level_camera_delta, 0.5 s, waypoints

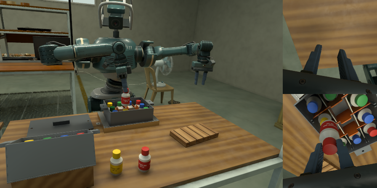R -65 286 920, 20 98 -1, -3 1 100, 27. L 358 268 1066, 0 100 1, -100 0 -3, 33. Base. Camera 492, 2 32 95, 100 -6 0

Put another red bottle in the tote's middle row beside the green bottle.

R481503541500500500495 L500500500 B500500500
